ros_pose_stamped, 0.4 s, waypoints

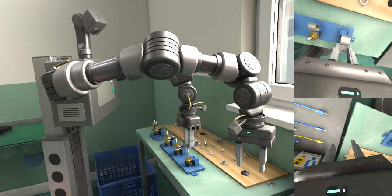R 673 -315 132, 0 -1 -100, -84 55 0, 50. L 504 -98 106, 0 0 -100, 45 -89 0, 23. Base. Camera 481 -899 455, -17 97 -19, 98 16 -7
right_pose: {position: {x: 0.6726, y: -0.3145, z: 0.1319}, orientation: {x: 0.477, y: -0.879, z: 0.003, w: 0.001}}
right_gripper: {position: 0.0497}
left_pose: {position: {x: 0.5039, y: -0.0980, z: 0.1063}, orientation: {x: 0.973, y: 0.230, z: 0.000, w: 0.001}}
left_gripper: {position: 0.0235}
base: {forward: 0.0000, left: 0.0000, turn_left: 0.000}

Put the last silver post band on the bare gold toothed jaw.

right_pose: {position: {x: 0.6726, y: -0.3144, z: 0.1321}, orientation: {x: 0.477, y: -0.879, z: -0.002, w: 0.001}}
left_pose: {position: {x: 0.5033, y: -0.0972, z: 0.0872}, orientation: {x: 0.972, y: 0.234, z: 0.001, w: -0.001}}
left_gripper: {position: 0.0000}
base: {forward: -0.0001, left: 0.0000, turn_left: 0.000}
